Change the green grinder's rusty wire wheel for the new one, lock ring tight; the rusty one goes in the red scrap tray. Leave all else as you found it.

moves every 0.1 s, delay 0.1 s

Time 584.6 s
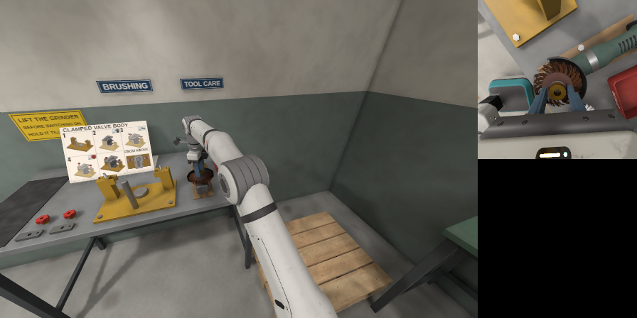C532 R453613401500600500523500597040e501559321

R501500500500561500500
R500500500500561499500
R499500500500561499500
R500500500500561500500
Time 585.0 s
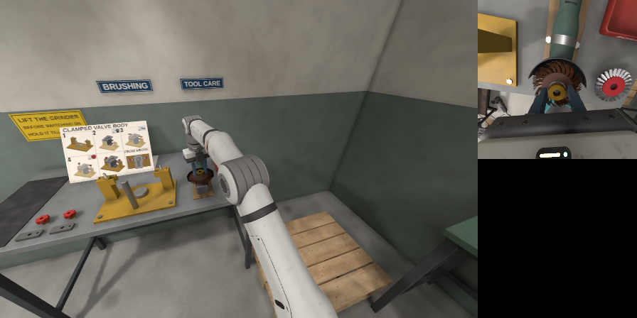C532 R452613401500600500594500533040e501560322

R501500499500561500500
R500499499501561500500
R499500500501561500500
R500499500500561500500
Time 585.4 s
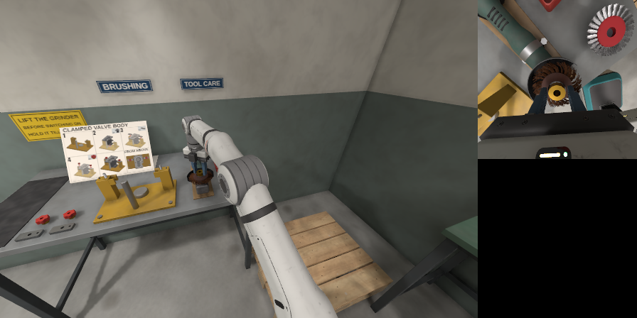C532 R453613401500600500585500447040e501559321

R501500500500561500500
R500500500500561500500
R500499500501561500500
R500500500501558499500
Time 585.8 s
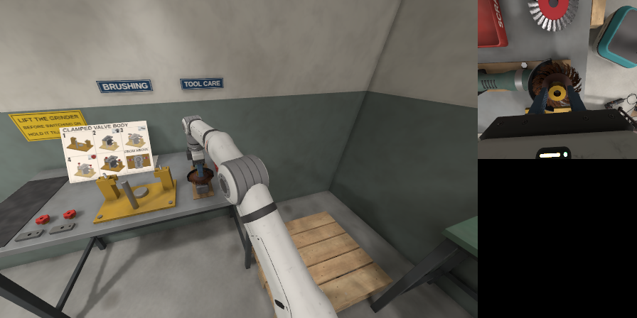C532 R453613401500600500512500401040e501559322

R500500500500546499500
R499500500500531500460
R500500500500516500500
hold
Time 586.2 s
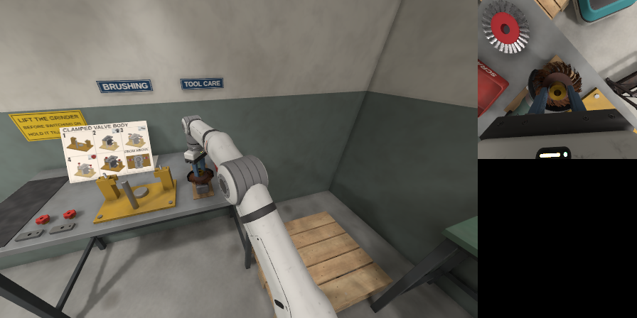C532 R452613401500600500455500411032e501559322

hold
hold
hold
R500499500500476500500
R500499500500453500500
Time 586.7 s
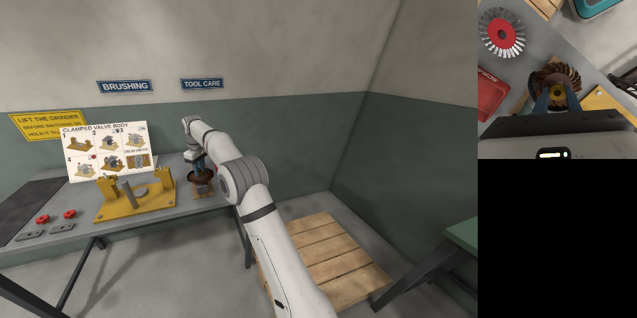C532 R452613401500600500453500412031e501559322

R500499500500443501500
R500499500499443501500
R500499500499443500500
R500499500499443500500
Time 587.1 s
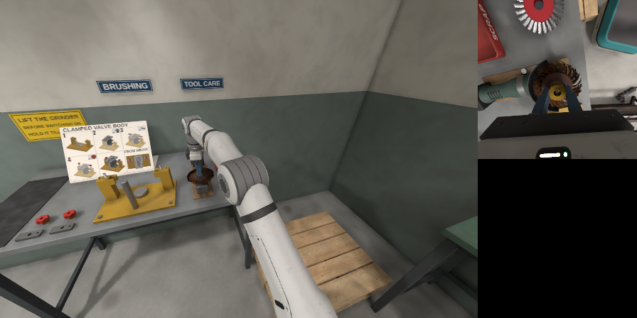C532 R452613401500600500526500403031e501559321

R500499500499443500500
R500499500499442500500
R500499500499442500500
R500499500499443500500
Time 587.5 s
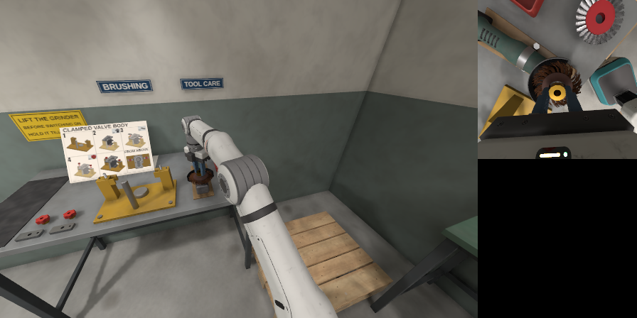C532 R452613401500600501593500464031e501559321

R500499500499443500500
R500499500499443500500
R500499500499442500500
R500499500499442500500
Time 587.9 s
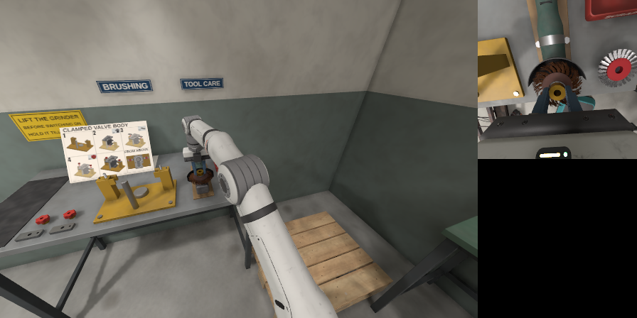C532 R452613401500600501594500535031e501559321

R500499500499443500500
R500499500499443500500
R500499500500442500500
R500499500500442500500
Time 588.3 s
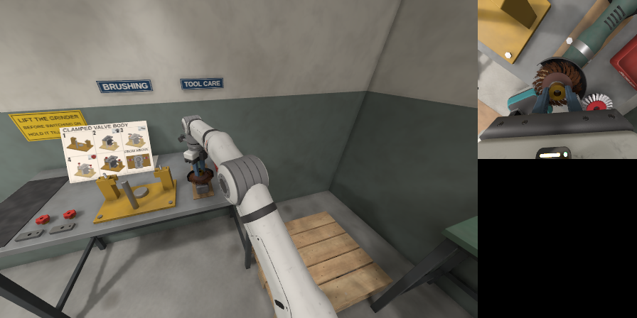C532 R453613401500600500536500593031e501559322

R500500500499443500500
R500499500499443500500
R500499500499443500500
R500498500499442500500
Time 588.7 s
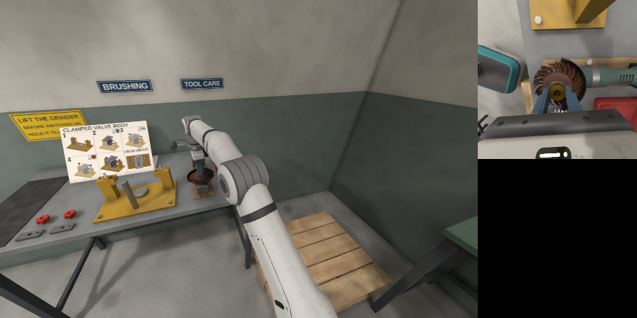C532 R452613401500600501446499584031e501559321

R500497500499442500500
R500497500499447500500
R500498499500466500500
hold
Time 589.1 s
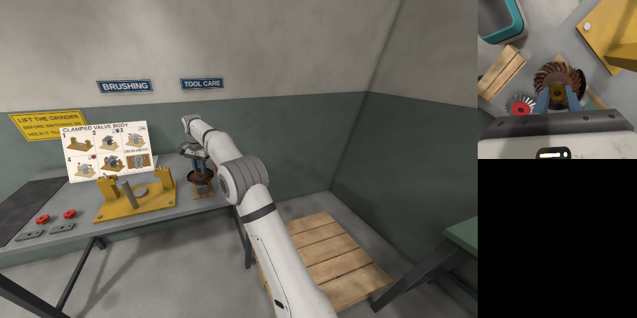C532 R452612401500600500404500528031e501560322

R500499500500498500500
hold
R501500500
hold
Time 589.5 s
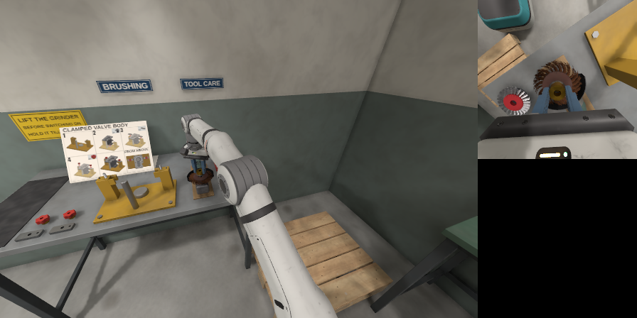C532 R452612401500600500401500516031e501560322

hold
R500493500500505500500
R501487499500511500500
R504485498500515500500
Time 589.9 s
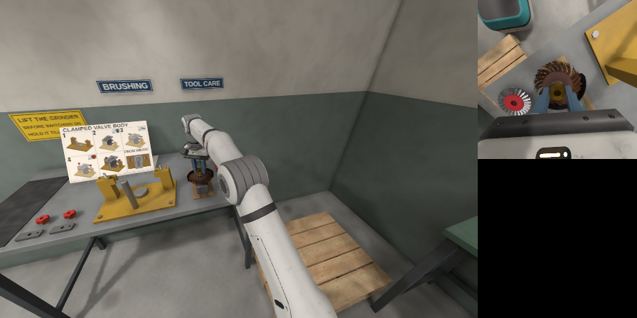C532 R453610401500600500402500521031e501559322

R509487497500518500500
R517492495500521500500
R525497493500525500500
R532500491500528500500
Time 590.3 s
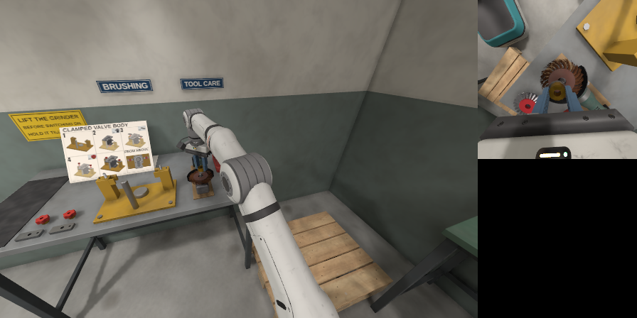C532 R458606399500600500412500548031e505554318

R535501490500531500500
R535503490500533499500
R532506490500533499500
R527512492500532499500
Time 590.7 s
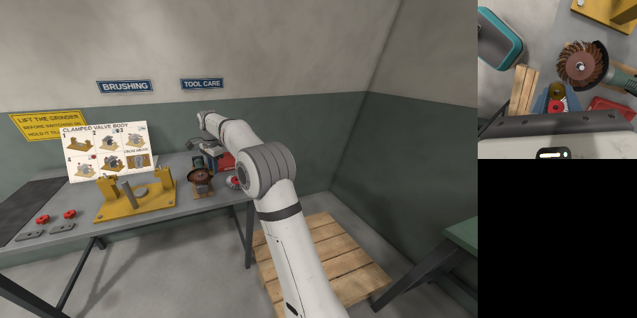C532 R472608396500600500443500582031e514544312

R522517494500532500500
R514526496500533500500
R508532497500533499500
R503535499500532499500
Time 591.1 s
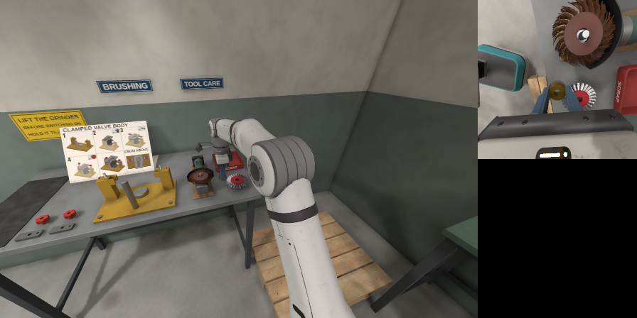C532 R480617393500600500488500599031e517542310

R501536500500530500500
R500536500500521500500
R500533499500511500500
R500527499
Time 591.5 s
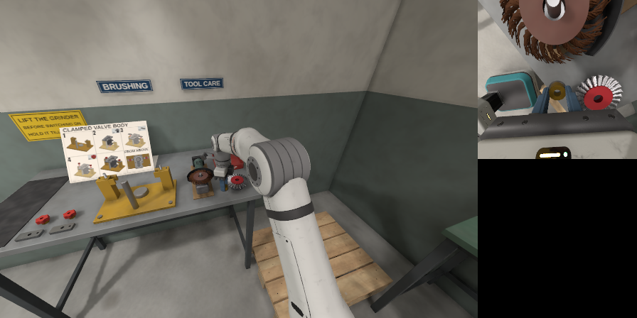C532 R481632393500600499524501597031e516545313

R500519500
R500512500
R500508500501500500517
R500504499
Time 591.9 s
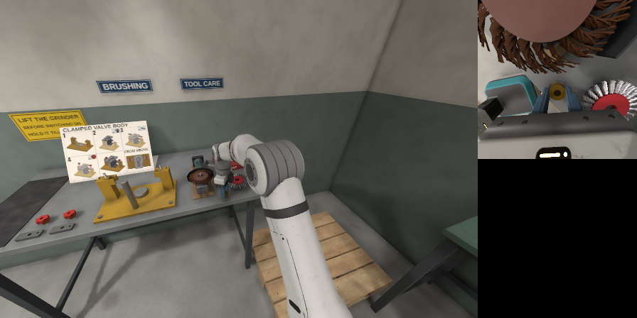C532 R481640393500600499526500597031e515546315

hold
hold
hold
hold
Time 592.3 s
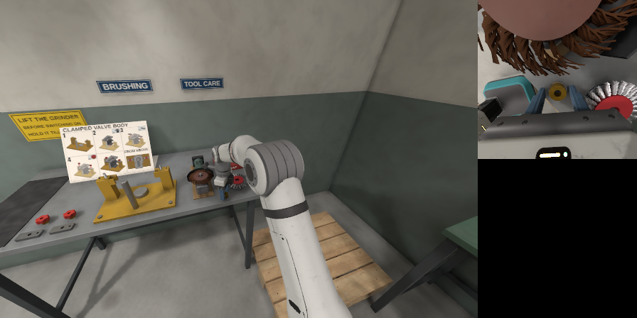C532 R481641393500600500526500597048e515546315

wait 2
R502490500
R503479499
R501471497504498503500
R498470495509496506500
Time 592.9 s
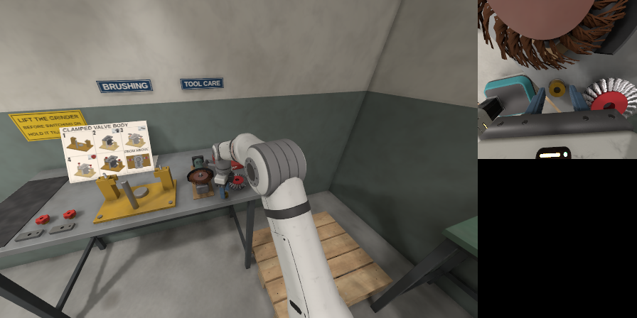C532 R481635393500600501525499597048e517543311

R495472494516493510500
R492476495523491513500
R490478494528490514500
R489477494530490513500
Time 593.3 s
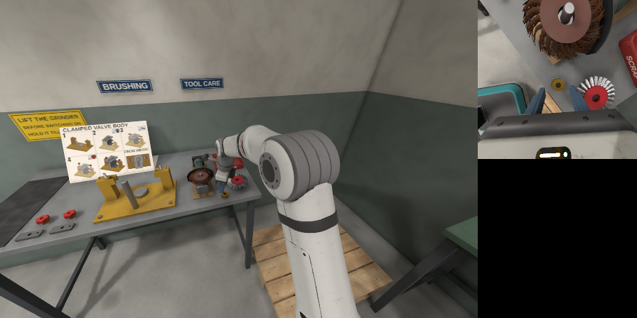C532 R479624391483595526517477596048e524532294

R487476494531491510500
R486476494532493507478
R485477493533494505500
R484477493533495503500
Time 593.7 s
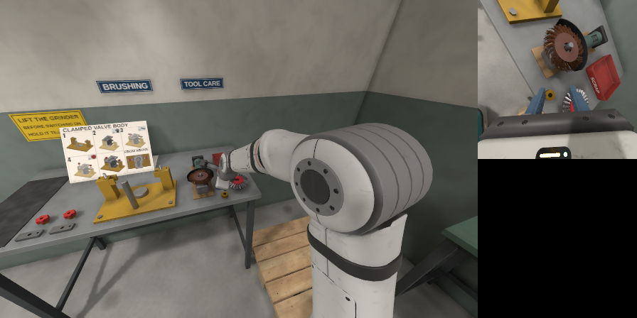C532 R473614388466571562511438578045e529526278

R482477494533496500500
R480477494533498497500
R480479493533500495500
R481480492532502495500
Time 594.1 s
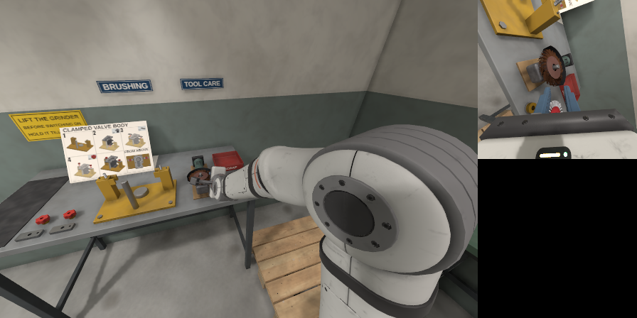C532 R467606385463540584508412546026e528525275

R483483493527503495500
R486486495521503495500
R491491497514502496500
R495494498509501498500
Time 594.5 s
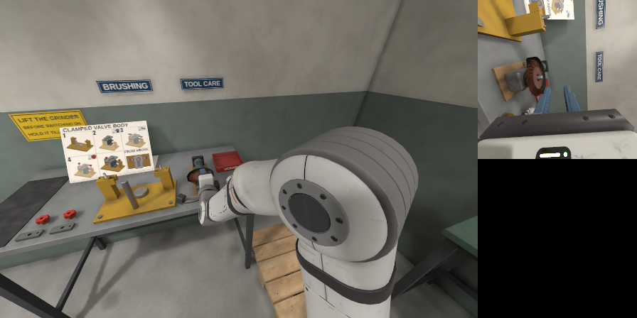C532 R460599382468506595501400506026e520527279

R498497499
R499499500502500500500
hold
hold
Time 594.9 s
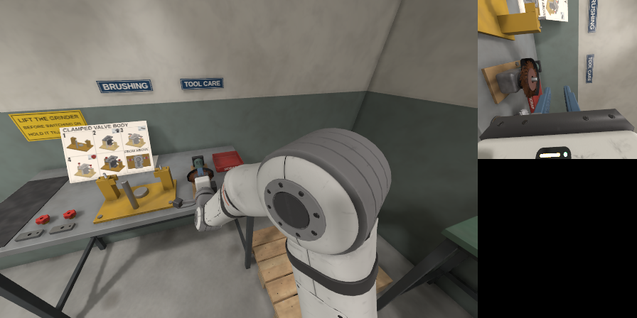C532 R459597381469500595499400500026e519528280

hold
R499509500
R499520500
R499531501
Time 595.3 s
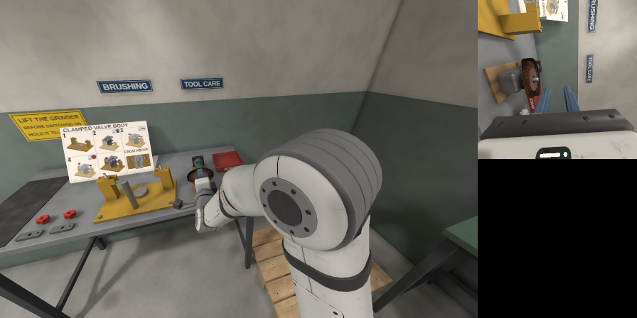C532 R459600381469500595500400500026e518528281

R500536501
R499535501
R499528503
R497518510
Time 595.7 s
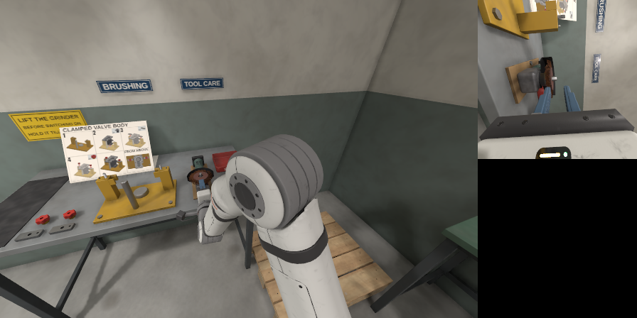C532 R458614382469500595499400500026e510534290

R495510518
R493504522
R493501522
R494500518
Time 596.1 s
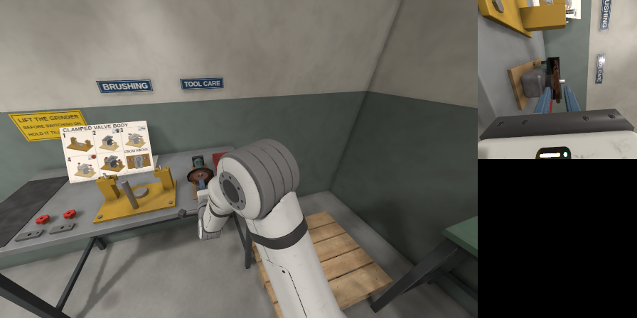C532 R456618390469500595500400500026e505539298

R496500513
hold
hold
R500499500
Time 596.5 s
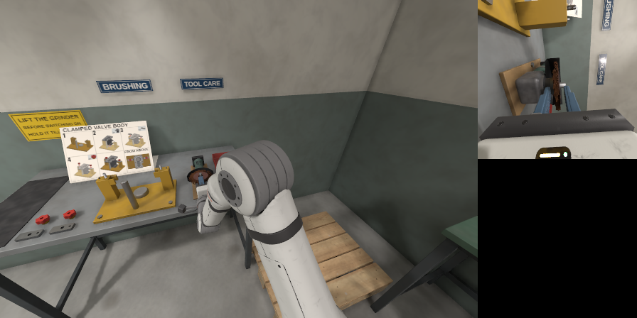C532 R454618394469500595499400500026e505540299

R500499500499500501474
hold
R500500500500500500500
R500500500
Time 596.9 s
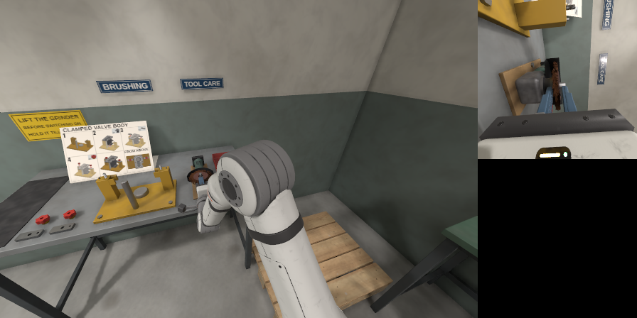C532 R454618394469501595500400501012e505540299

hold
hold
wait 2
R500493500
R500486500
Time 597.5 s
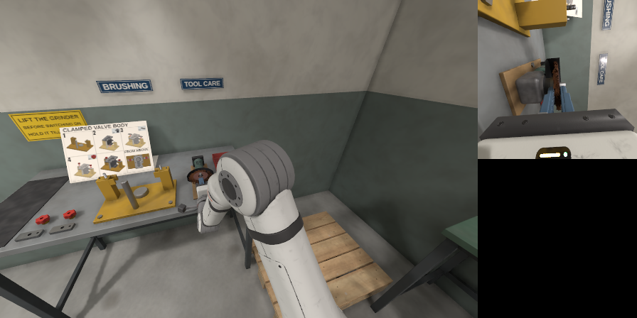C532 R454618394469501595500400501012e505540299

R500477500
R500472501
R502471507499500500500
R505475514497499500500
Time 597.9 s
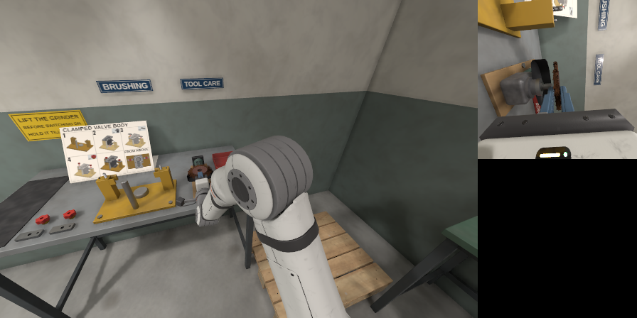C532 R455607395469502595500400502012e511535293

R509485525492498500500
R513494535488498499500
R517500545485498498500
R519501552483498498500
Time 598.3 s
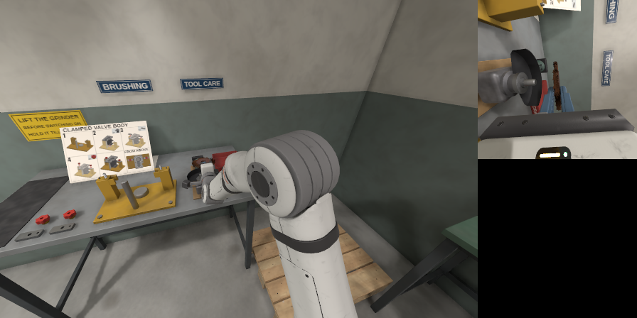C532 R459603409466518592498402518012e517534294

R521502555481499497500
R522504556481499495500
R522506557481499493500
R523508557482500493500
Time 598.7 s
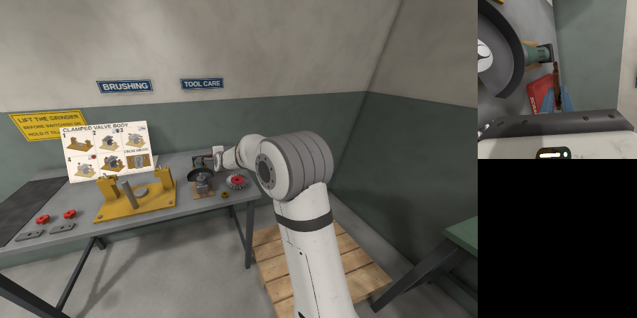C532 R468605433467546583490411545012e520539307

R522509555484501492500
R522510552485502492500
R519509545488503493500
R515506537492503494500
